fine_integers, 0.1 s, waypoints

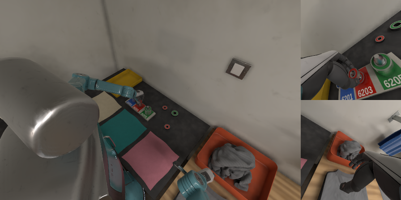R 470 -170 177, 0 0 -100, 100 0 0, 60, tips 15 9 124, 21 84 125, 4 84 125. L 386 455 74, 0 0 -100, -78 -63 0, 33, tips 15 -23 124, 21 -70 126, 4 -70 126. Base. Camera 205 -214 903, 24 60 -76, 93 -36 1
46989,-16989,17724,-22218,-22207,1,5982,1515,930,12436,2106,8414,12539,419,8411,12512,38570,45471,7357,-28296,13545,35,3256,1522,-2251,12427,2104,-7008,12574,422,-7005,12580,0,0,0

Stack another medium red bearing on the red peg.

47041,-16976,17754,-22218,-22207,0,5988,1475,885,12421,2102,8383,12518,413,8316,12434,38578,45428,7060,-28307,13540,28,1796,1702,-3962,12019,2041,-5835,12307,414,-6561,12323,-1,6,1
